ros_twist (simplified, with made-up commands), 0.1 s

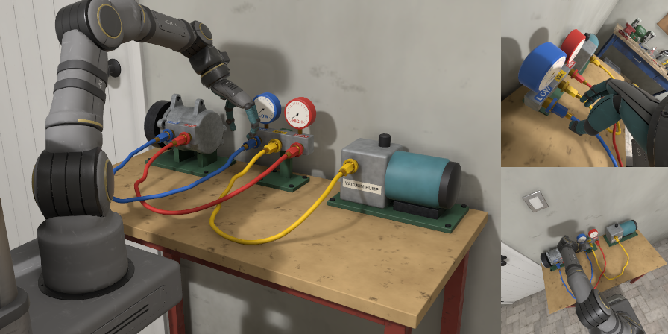R 538 25 142, 18 8 -98, -9 -99 -9, 39, tips 12 13 104, 18 65 105, 4 65 106. Base. Camera -479 -690 513, 77 53 -35, 56 -83 -2

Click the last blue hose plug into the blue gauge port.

twist: {linear: {x: -0.126, y: 0.003, z: 0.143}, angular: {x: 0.00, y: 0.00, z: 0.00}}
gripper: {position: 0.039}
thumb: {thumb_x: 0.000, thumb_y: 0.000, thumb_z: 0.000}
index: {index_x: 0.000, index_y: 0.000, index_z: 0.000}
middle: {middle_x: 0.000, middle_y: 0.000, middle_z: 0.000}
cmd_vel: {linear: {x: 0.000, y: 0.000}, angular: {z: 0.00}}
